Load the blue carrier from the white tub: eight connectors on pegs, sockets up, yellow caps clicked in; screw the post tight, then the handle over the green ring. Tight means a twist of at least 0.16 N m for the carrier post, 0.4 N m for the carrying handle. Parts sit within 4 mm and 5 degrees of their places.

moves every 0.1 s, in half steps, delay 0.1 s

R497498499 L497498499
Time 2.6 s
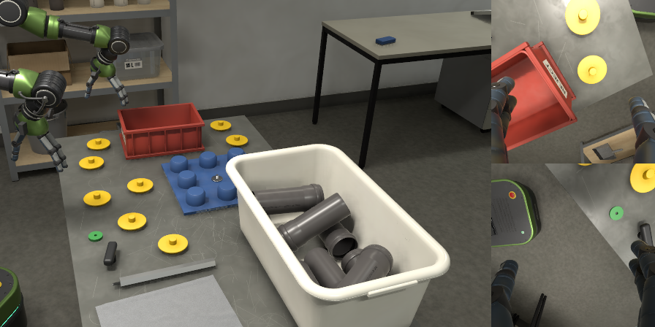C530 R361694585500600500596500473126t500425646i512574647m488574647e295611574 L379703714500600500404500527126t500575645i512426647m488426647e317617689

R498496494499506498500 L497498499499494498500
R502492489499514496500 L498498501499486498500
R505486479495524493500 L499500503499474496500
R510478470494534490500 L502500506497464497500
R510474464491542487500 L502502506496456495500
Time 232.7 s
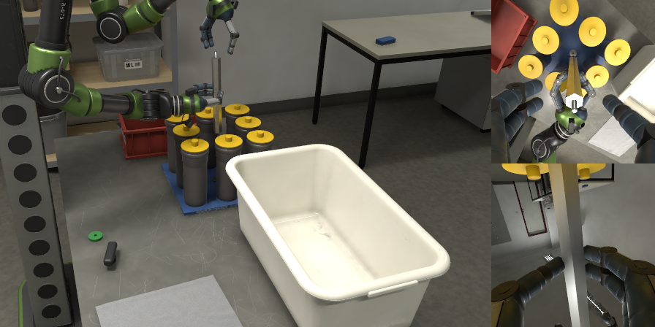C530 R481671661559503581419498559018t500483643i512518645m488519645e381631570 L483634664500600500577500436069t500544645i512457646m488457647e399627688

hold
hold
hold
hold
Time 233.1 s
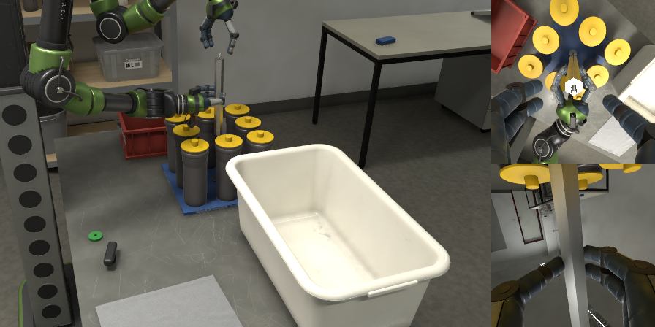C530 R482672662558507581419498558018t500483643i512518645m488519645e381631571 L482634663500600500577500436069t500544645i512457646m488457647e399627688

hold
R498498501
hold
R498498501
hold
R498498501
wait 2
R496498500 L497516499t500494500i500505500m500505500
R493498498497500499500 L497532499
L497546499i500505500m500505500
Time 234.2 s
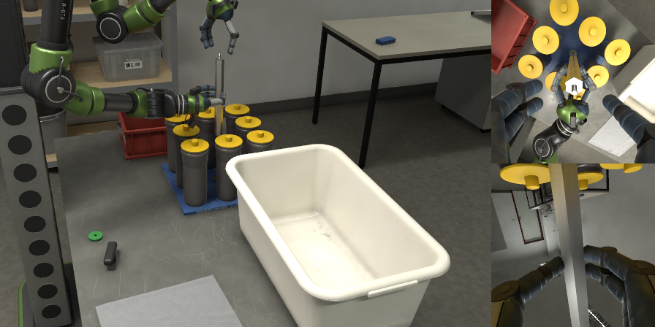C530 R482672662558506581419498558018t500483643i512518645m488519645e381631571 L483634663500600500577500436068t500543645i512458646m488458647e399627688

R493498498 L497548499t500495500i500505500m500505500
L496548500t500499500i500501500m500501500
L496544500t500492499i500506499m500506499
L496532501t500499500i500503500m500502500
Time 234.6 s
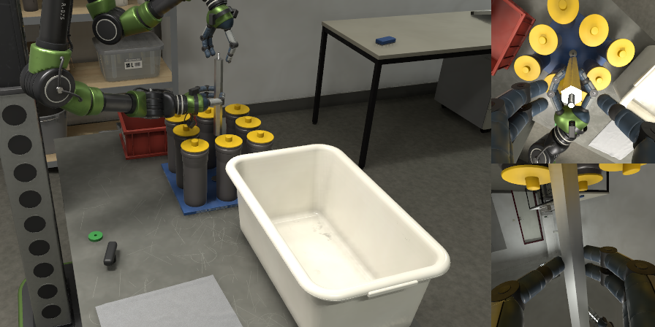C530 R481673661558507581419499558018t500483643i512518645m488519645e381631570 L482642663500600500577500436056t500537645i512463646m488464647e395629688

Lt500493499i500505499m500506499
Lt500502501i500500501m500500501
hold
hold
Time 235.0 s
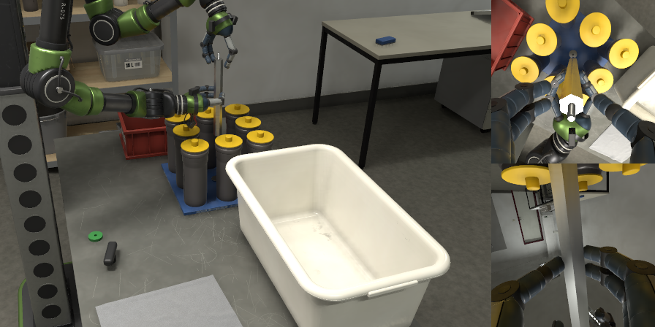C530 R481673661558507581419499558018t500483643i512518645m488519645e380631570 L482646663500600500577500436047t500532645i512467646m488468646e393629689

Lm500499500
Lt500491500i500509500m500509500
Lt500488500i500512500m500513500
Lt500488500i500513500m500513500
Lt500488500i500513500m500513500
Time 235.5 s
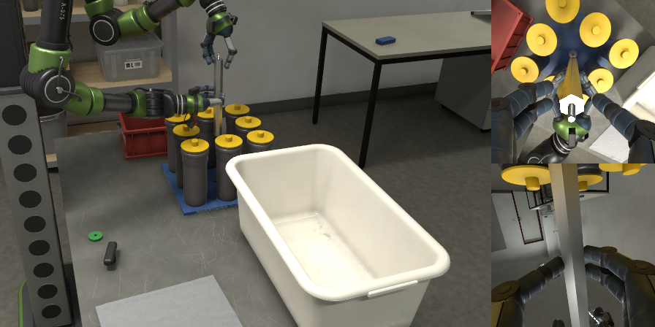C530 R481673661558507581419499558018t500483643i512518645m488519645e380631570 L482646663500600500577500436035t500526646i512474647m488474647e393629689

Lt500497499i500503499m500503499
Lt500489496i500509497m500509497
Lt500499499i500503499m500502499
Lt500489497i500509498m500510497
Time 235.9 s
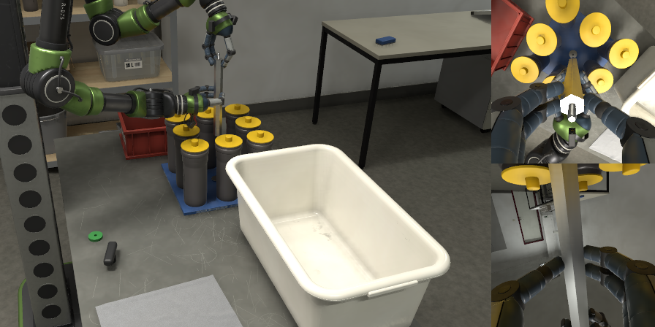C530 R481673661558507581419499558018t500483643i512518645m488519645e380631570 L482646663500600500577500436019t500518644i512483646m488481646e393629689

Lt500481493i500514496m500517494
Lt500475488i500518492m500522491
Li500517493
Lt500482492i500512495m500518493
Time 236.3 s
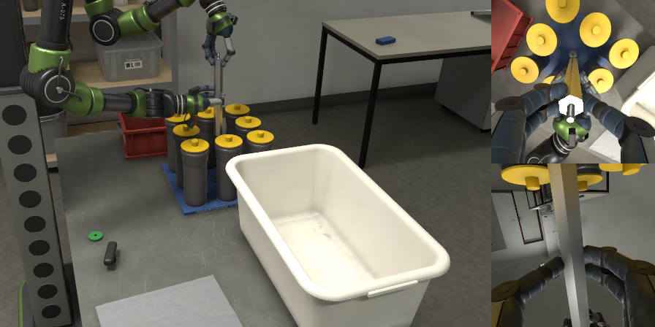C530 R481673661558507581418499558018t500483643i512518645m488519645e380631570 L482646663500600500577500436015t500516644i512486645m488482646e393629689

Lt500485494i500510496m500517494
hold
Rt500519492i500486495
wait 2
Rt500510497i500493498m500491497
R497498499t500499500i500499500m500499500
R495498498t500498500i500501500m500501500
R493498494t500498500i500503500m500503500
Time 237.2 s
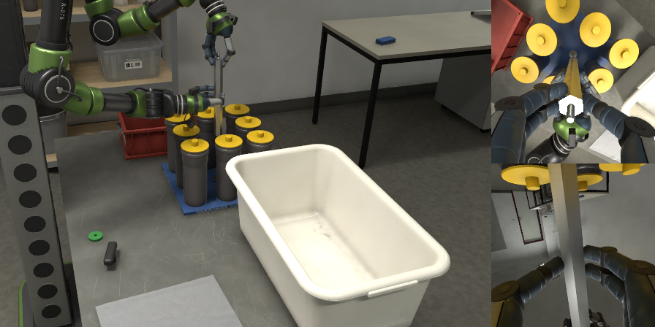C530 R481673661558507581418499558020t500482644i512519645m488519645e380631570 L482646663500600500577500436015t500516644i512486645m488482646e393629689

R480498476t500497500i500504500m500504500
R465500453t500491500i500509500m500509500 L497502499
R450502427499502503500t500482501i500517501m500517501 L497520499
R444504406498506505500t500483501 L497542499
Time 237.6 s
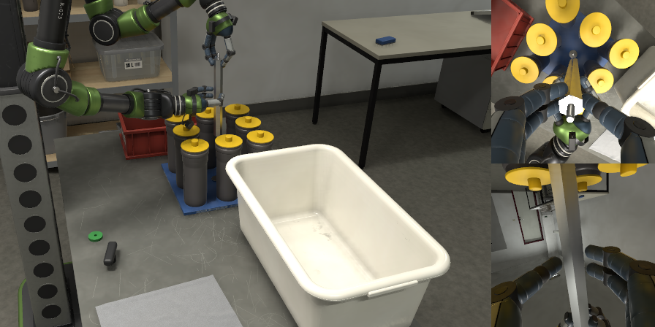C530 R478673657558507581419499558033t500475644i512525646m488525645e376628567 L483646663500600500577500436015t500516644i512486645m488482646e393630689

R457510394492516512500i500511501 L496568500
R477518389488528518500 L496586501
R504524398483536522500 L496598501
R521526410482538526500 L499602503
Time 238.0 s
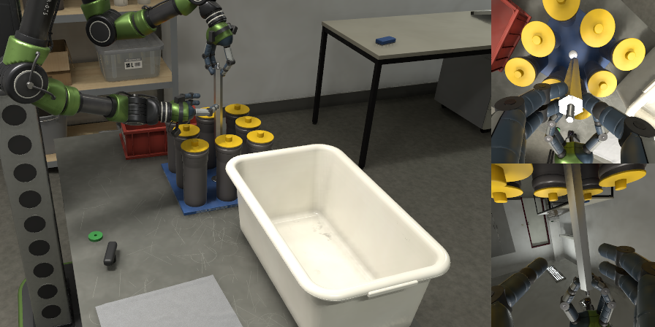C530 R472674642563513577423497563059t500461645i512538647m488538646e367624562 L482655663500600500577500436015t500516644i512486645m488482646e390631689

R534526422481538529500i500501500 L499604503
R540524431480538531500 L498600501t500484493i500512495m500518493
R543522434480538531500 L496590501t500485494i500511496m500517494
R547518437479536534500 L496574500t500482492i500513495m500519493
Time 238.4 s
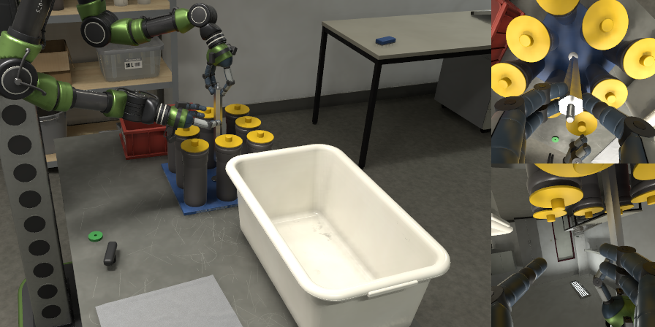C530 R477679628574530560438494578061t500461645i512538647m488538646e362623564 L483672663499600500577500436015t500516644i512486645m488482646e386632690

R547514439481534535500 L496546500t500485494i500511496m500517494
R549512438480532538500 L496522500
R549508438483532539500
R550506436482530541500
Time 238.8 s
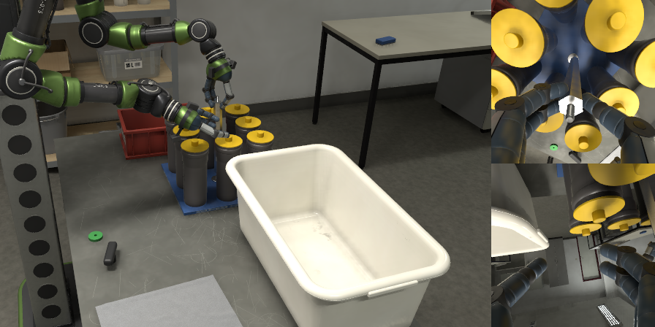C530 R486682618576550542456493589061t500461645i512539647m488538646e364625570 L482682663500600500577500436015t500516644i512486645m488482647e384632690

R552500435483528541500 L498496501
R551498431484526543500
R552494429487526544500
R552492424488524546500
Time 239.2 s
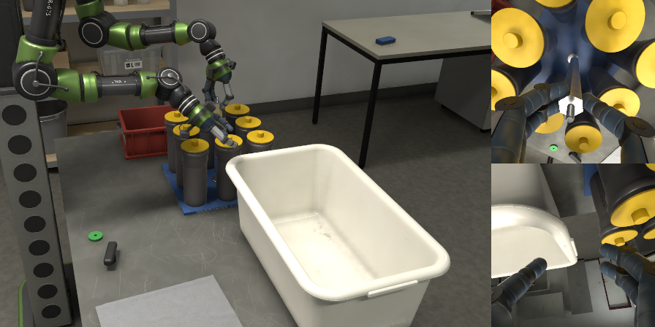C530 R494683607568569525472494596061t500461645i512539647m488538646e371630580 L482682663500600500577500436015t500516644i512486645m488482647e384632690

R552488422488524547500
R552484418488522547500
R551480416491520549500
R550478412491520549500
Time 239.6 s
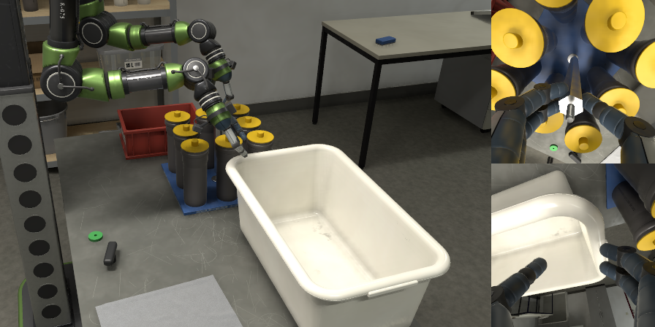C530 R503682593549587511488495599061t500461645i512539647m488538646e391635590 L482682663500600500577500436015t500516644i512486645m488482647e384632690

R547476411493520548500
R545472410493520548500
R542468409495518549500
R538466410495516547500
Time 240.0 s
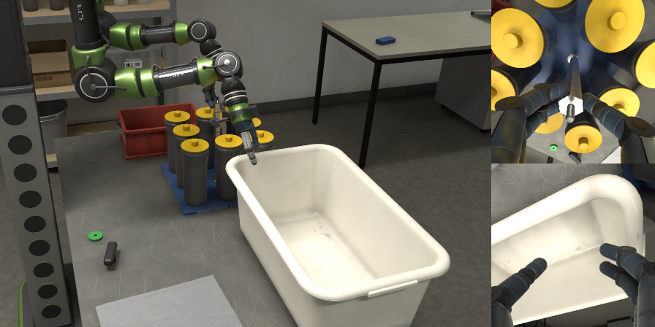C530 R510680580528596504498496600061t500461645i512539647m488538646e408635591 L482682663500600500577500436015t500516644i512486645m488482647e384632690

R530468422497514542500
R523472438498512533500
R513480461
R504488481498504511500
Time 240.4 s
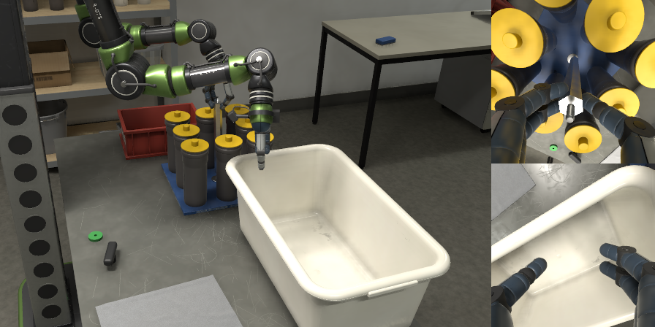C530 R516675566503600501508499600061t500461645i512539647m488538646e431630589 L483682663500600500577500436015t500516644i512486645m488482647e384632690

R498494494
hold
hold
hold
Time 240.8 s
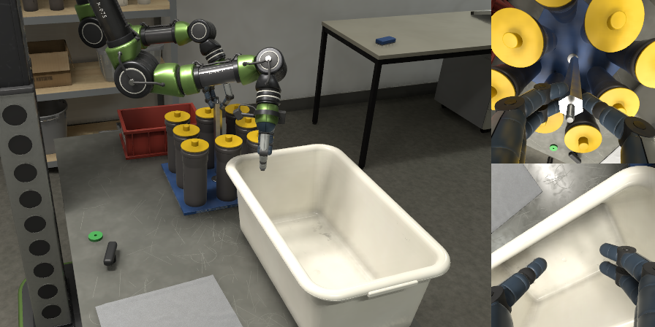C530 R516674564499600500509500600061t500461645i512539647m488538646e432629588 L482682663500600500577500436015t500516644i512486645m488482647e384632690

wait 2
L500496500
hold
L498494501
hold
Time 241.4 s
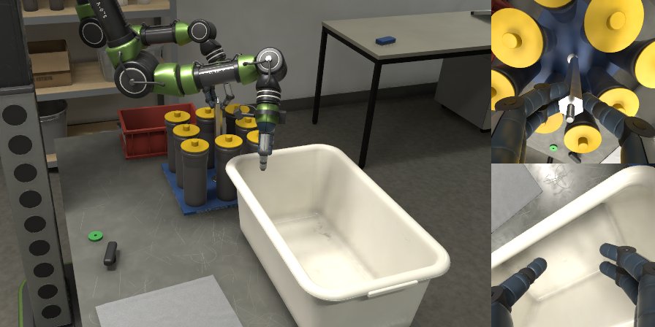C530 R516674564499600500509500600061t500461645i512539647m488538646e432629588 L483682663500600500577500436015t500516644i512486645m488482647e384632690

hold
hold
L500500500501500504500
L500504500502500506500
L500512500
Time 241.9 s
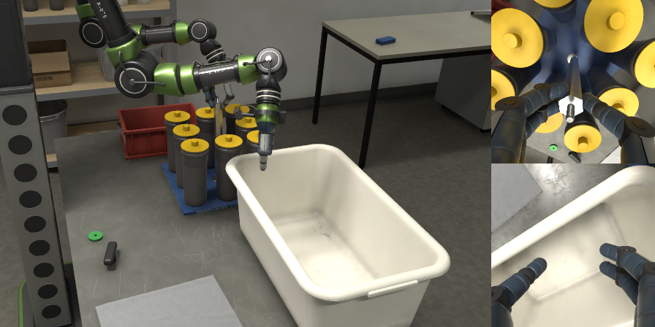C530 R516674564499600500509500600061t500461645i512539647m488538646e432629588 L483682663499600500577501436015t500516644i512486645m488482647e385632690

L498516501
L498520501
L498516501
L496516501
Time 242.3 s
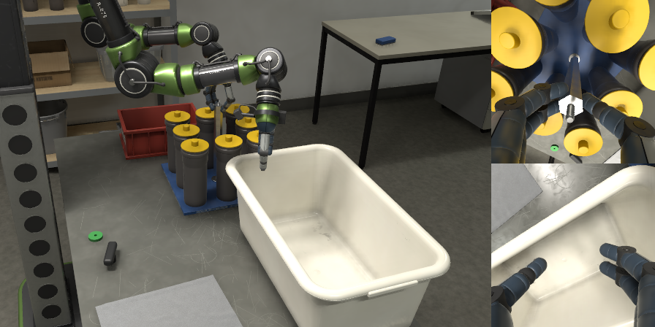C530 R516674564499600500509500600061t500461645i512539647m488538646e432629588 L483685663497600501577503436015t500516644i512486645m488482647e386632690

L496516501m500518493
Lt500483493i500513495m500520492
L495514504501500502500t500481492i500514494m500521491
Lt500478490i500516493m500523490
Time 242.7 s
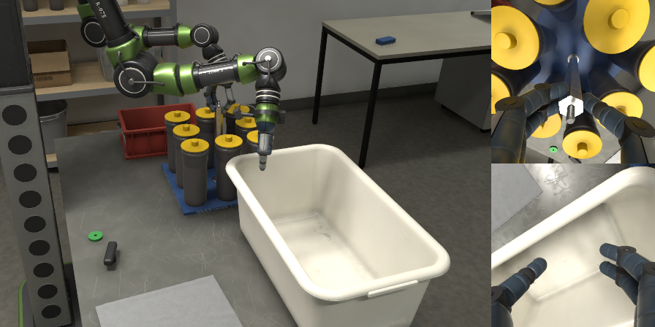C530 R516674564500600500509500600061t500461645i512539647m488538646e432629588 L483686663498600501577502437015t500516644i512486645m488483646e386632690

L493514505
hold
hold
L493500503
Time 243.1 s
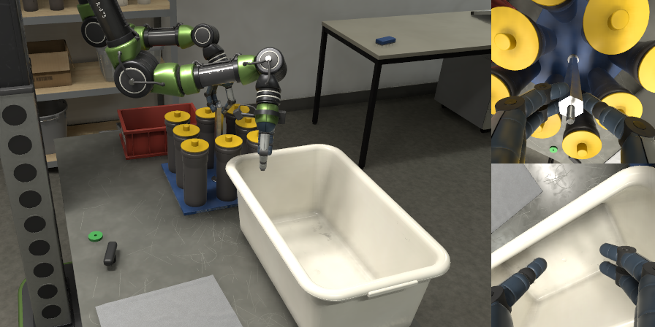C530 R516674564499600500509500600061t500461645i512539647m488538646e432629588 L484686663498600501577502437014t500516644i512487645m488483646e386632690

L493488503
L493474503
L496466501
L496468501t500484493i500511495m500519492
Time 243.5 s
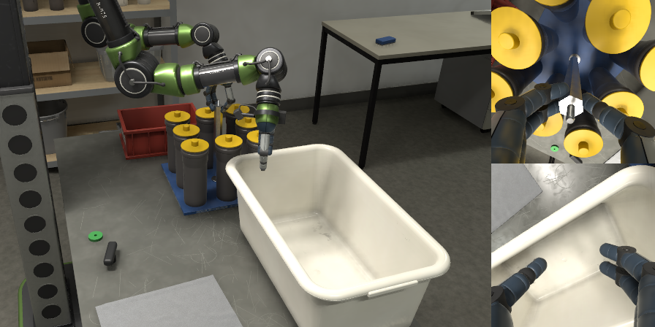C530 R516674564499600500509500600061t500461645i512539647m488538646e432629589 L483684663497600501577503437014t500516644i512487645m488483646e386632690

Lt500486495i500510496m500517493
hold
L496494501
hold
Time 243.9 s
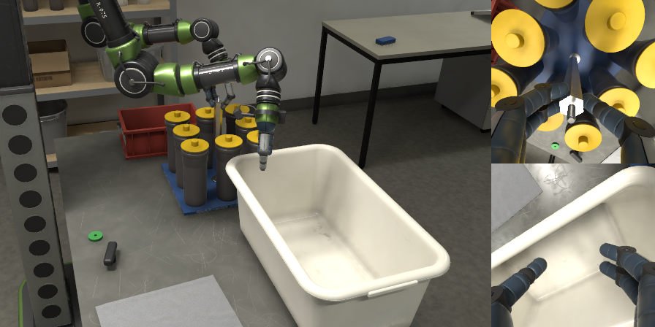C530 R516674564499600500509500600061t500461645i512539647m488538646e432629588 L483682663497600501577503437015t500517645i512487645m488483646e386632690

hold
L496508501499500498500
L494520502497500497500
L494526502
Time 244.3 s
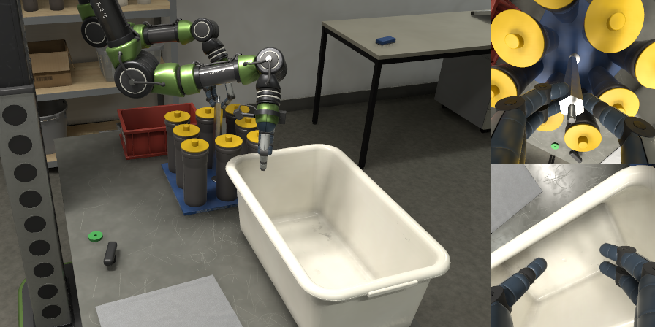C530 R516674564499600500509500600061t500461645i512539647m488538646e432629588 L483683663497600501577503436015t500517645i512487645m488483646e385632690

L497526503
L498520501
L498518501
L496516501t500483493m500518493
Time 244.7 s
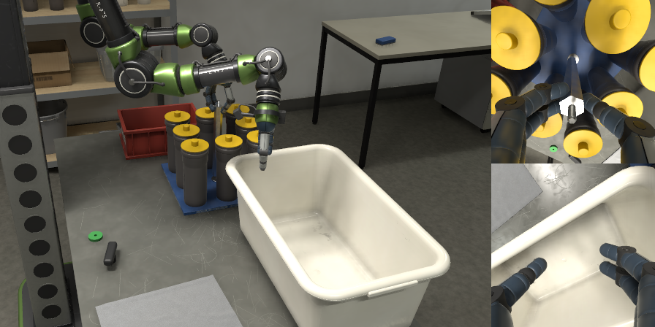C530 R516674564499600500509500600061t500461645i512539647m488538646e432629588 L483686663498600500577501437015t500517645i512487645m488483646e385632690

Lt500481491i500512495m500519492
Lt500478490i500513495m500521491
Li500514494m500522490
Lt500478490
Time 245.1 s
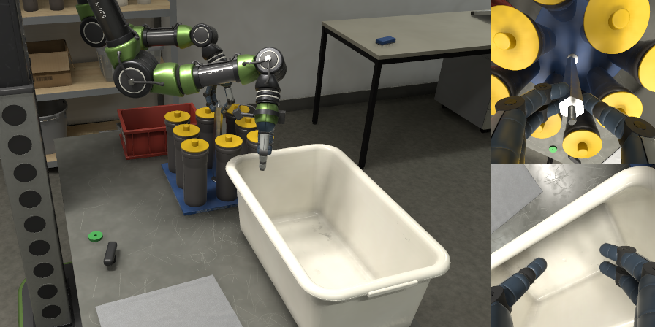C530 R516674564500600500509500600061t500461645i512539647m488538646e432629589 L483686663499600500577501437014t500516644i512487645m488483646e385632690

hold
L493506503
L493492503
L493480503
L494468502
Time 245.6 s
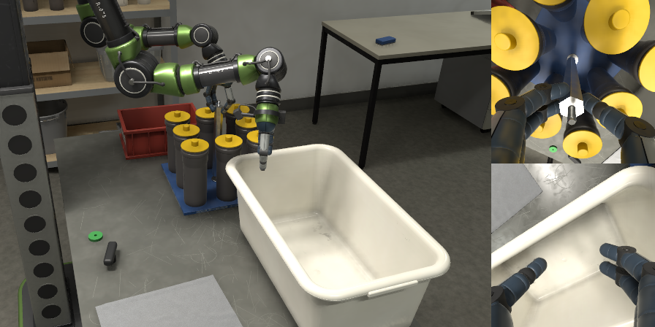C530 R516674564499600500509500600061t500461645i512539647m488538646e432629588 L483686663498600500577501437014t500516644i512487644m488483645e385632690

L496464501t500483493i500510496m500519493
Lt500486495i500509497m500517494
L496486500
hold
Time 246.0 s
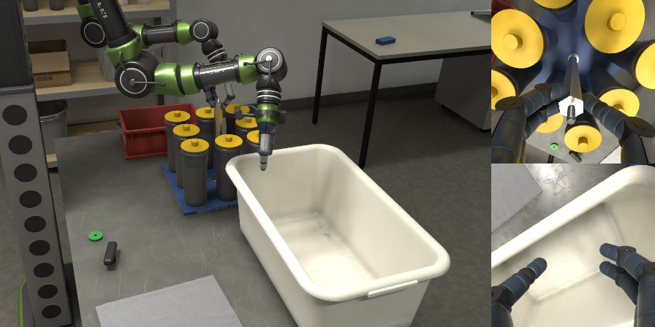C530 R516674564499600500509500600061t500461645i512539647m488538646e432629588 L483682663498600500577501436015t500517644i512487645m488483646e385632690

hold
hold
L499504503497500499500
L500512504497498497500
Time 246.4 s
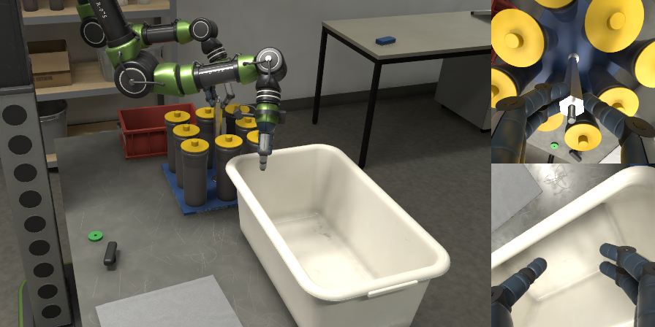C530 R516674564499600500509500600061t500461645i512539647m488538646e432629588 L483682663498600500577501437015t500517645i512487645m488483646e385632690

L498518505
L498520505
L497520503
L498518501
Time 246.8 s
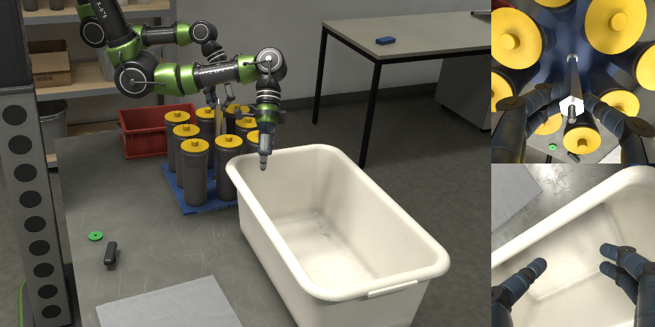C530 R516674564499600500509500600061t500461645i512539647m488538646e432629589 L483684664499600498578500437015t500517645i512487645m488483646e384632691

L498512501
hold
Lt500482493i500510496m500519493
Lt500479491i500512495m500521492
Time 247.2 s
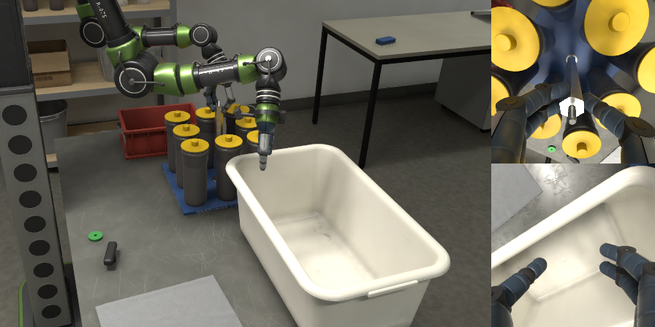C530 R516674564499600500509500600061t500461645i512539647m488538646e432629588 L483686664500600498578499437015t500517645i512487645m488483646e385632691

Lt500477489i500514494m500522490
hold
L494506500500520500500
L494504500502554499500
L493502498504586499500
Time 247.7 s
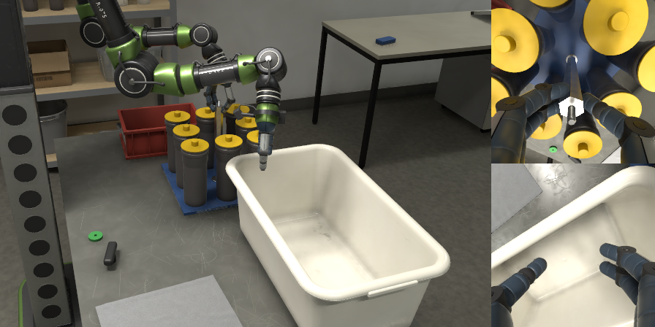C530 R516674564499600500509500600061t500461645i512539647m488538646e432629589 L483686664500600498575499434014t500516644i512487645m488483646e385632691

L494502500504608499500
L496500500502616499500
L496498500498618501500
L495496498498618501500
